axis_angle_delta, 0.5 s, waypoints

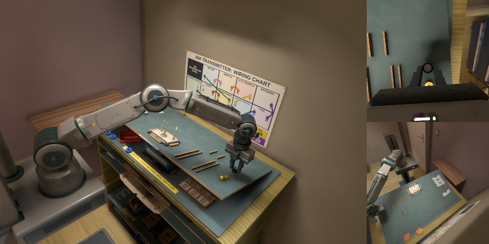R 635 -372 976, 1 0 -100, 3 -100 0, 27. Base. Camera -74 -739 1700, 59 58 -56, 73 -68 7

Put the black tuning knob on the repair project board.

position: -8.8 0.4 4.9; rotation: 0.06 -1.00 -0.01 7.9; gripper: 2.2
base: 0.0 0.0 0.0
